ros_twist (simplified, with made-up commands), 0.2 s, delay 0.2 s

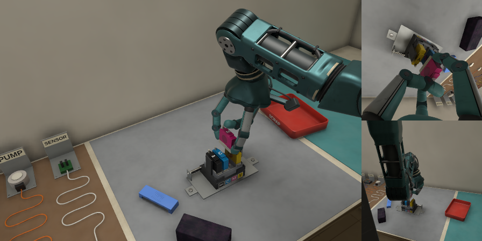R 315 178 107, -10 28 -95, -32 90 30, 47, tips 0 30 106, 29 17 157, -27 16 156. Base. Camera -177 354 541, 80 -10 -59, -17 -98 -7

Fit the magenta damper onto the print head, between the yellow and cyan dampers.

twist: {linear: {x: 0.001, y: -0.002, z: -0.063}, angular: {x: 0.00, y: 0.00, z: 0.00}}
gripper: {position: 0.032}
thumb: {thumb_x: 0.000, thumb_y: 0.000, thumb_z: 0.000}
index: {index_x: 0.000, index_y: 0.000, index_z: 0.000}
middle: {middle_x: 0.000, middle_y: 0.000, middle_z: 0.000}
cmd_vel: {linear: {x: 0.000, y: 0.000}, angular: {z: 0.00}}
